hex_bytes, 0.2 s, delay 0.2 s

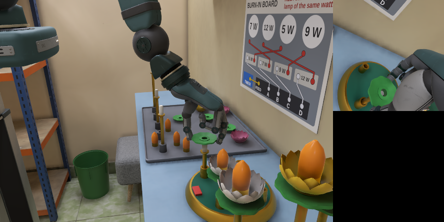R 76 264 517, -1 100 0, 94 1 -34, 33, tips 15 14 125, 15 81 125, 6 44 67. Base. Camera 1193, -1 36 93, 100 3 0

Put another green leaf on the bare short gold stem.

7FF801839800800800CFE800800800800800800800800800800800800
